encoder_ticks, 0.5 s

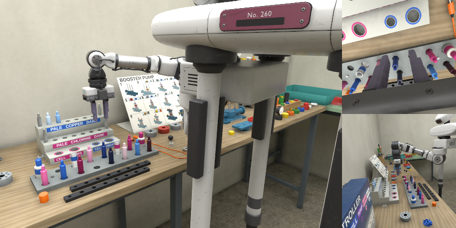R joints 47 107 -76 111 -70 96 -106, 668 90 1007, 1 0 -100, -12 -99 0, 34. Torso joints 588. Base. Camera -190 576 1292, 67 -69 -28, -72 -69 0
2579,3260,1180,3311,1252,3145,847,34,588,0,0,2048

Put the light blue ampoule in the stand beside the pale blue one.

2757,3215,1225,3567,1267,3117,920,34,588,0,0,2048
